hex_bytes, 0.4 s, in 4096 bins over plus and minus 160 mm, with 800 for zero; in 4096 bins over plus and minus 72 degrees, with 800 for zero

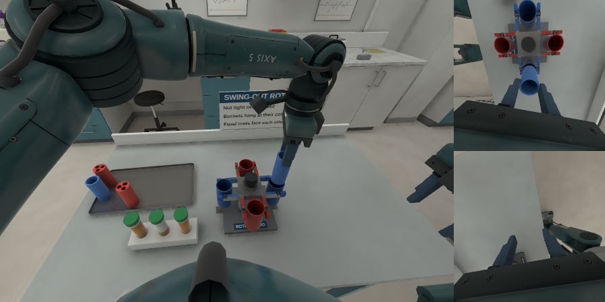R 369 288 153, 0 100 0, 8 0 -100, 53. L 142 283 300, 0 100 0, 19 0 98, 38. Base. Camera 521, 0 67 74, 100 0 0

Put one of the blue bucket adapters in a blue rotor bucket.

80080080080080080083E80F80C86C800800800B5C800800800
